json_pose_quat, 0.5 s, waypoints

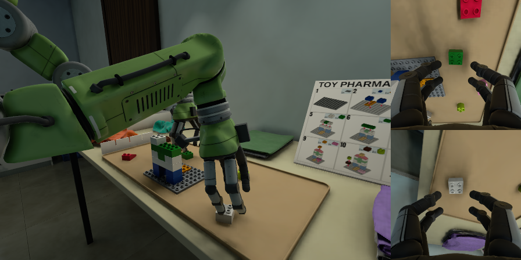R 383 -255 819, 11 -21 -97, 88 47 0, 53, tips 19 -35 147, 18 34 146, -18 35 146, -18 -35 146. L 522 45 817, -1 -14 -99, 100 -5 0, 55, tips 18 35 147, 18 -36 146, -18 -35 146, -18 34 147. Base. Camera 118 -455 1031, 63 74 -24, 75 -66 -3
{"right": {"position": [0.383, -0.255, 0.819], "rotation": [0.103, 0.513, 0.850, -0.061], "gripper": 0.053, "thumb": [0.019, -0.035, 0.147], "index": [0.018, 0.034, 0.146], "middle": [-0.018, 0.035, 0.146], "ring": [-0.018, -0.035, 0.146]}, "left": {"position": [0.522, 0.045, 0.817], "rotation": [0.046, 0.721, 0.689, -0.051], "gripper": 0.055, "thumb": [0.018, 0.035, 0.147], "index": [0.018, -0.036, 0.146], "middle": [-0.018, -0.035, 0.146], "ring": [-0.018, 0.034, 0.147]}, "base": [0.000, 0.000, 0.000]}

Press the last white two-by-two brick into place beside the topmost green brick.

{"right": {"index": [0.018, 0.035, 0.146], "ring": [-0.018, -0.036, 0.146]}, "left": {"position": [0.521, 0.045, 0.794], "rotation": [0.046, 0.725, 0.686, -0.051], "gripper": 0.042, "thumb": [0.018, 0.028, 0.147], "index": [0.018, -0.029, 0.146], "middle": [-0.018, -0.028, 0.146], "ring": [-0.018, 0.027, 0.147]}}
